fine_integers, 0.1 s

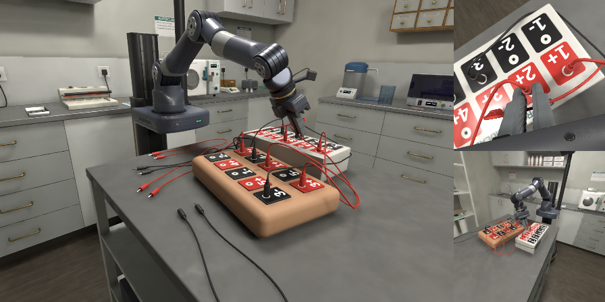R 745 48 975, 17 50 -85, 95 -31 1, 10. Base. Camera 1148 -602 1170, -70 63 -34, 66 75 2
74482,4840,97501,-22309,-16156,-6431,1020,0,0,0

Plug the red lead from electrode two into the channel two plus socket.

74538,4785,96299,-22307,-16145,-6428,47,-7,0,0
